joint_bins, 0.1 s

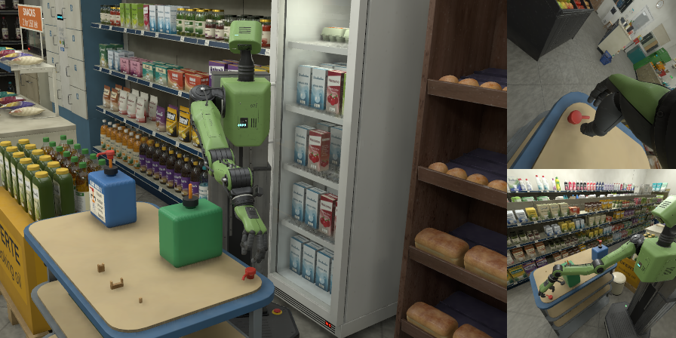R joints 58 -7 44 -64 -24, 759 -78 83, 8 -18 -98, 91 42 0, 46, tips 15 16 124, 24 77 125, 6 78 125, -10 40 66. Torso joints 726. Base. Camera 2247 -309 801, -94 15 -29, 15 99 2

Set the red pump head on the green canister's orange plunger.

127 128 125 131 128 123 128 128 128 128 128 128 128 128 128 128 128 128 128 128 128 128
